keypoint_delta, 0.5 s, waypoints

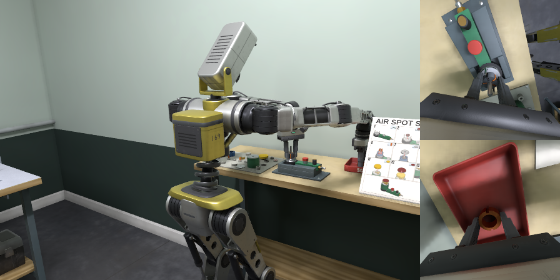R 652 517 1525, 0 100 0, -63 0 -78, 45. L 335 461 1537, 0 100 0, -97 0 -26, 31. Base. Camera 536, -1 23 97, 100 6 0

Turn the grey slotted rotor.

R500500500508499510492500490 L499499500508501501496501499 B499500500
